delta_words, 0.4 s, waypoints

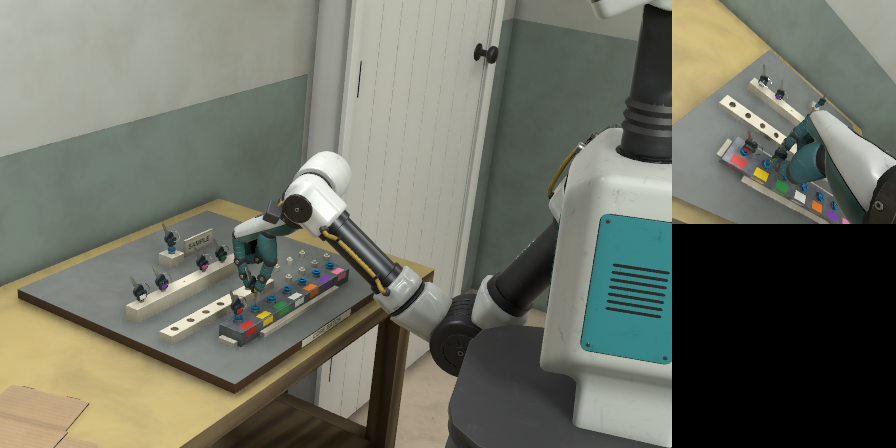R -72 674 1391, 1 100 0, -85 1 52, 0, tips 15 36 124, 16 56 126, 7 45 63, -10 42 56, -22 42 51. Base. Camera 773, 3 38 93, 100 -9 0

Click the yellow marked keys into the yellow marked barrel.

R right 1 down 4 cw 1t501512496i502487495m500500500r500500500l501500500
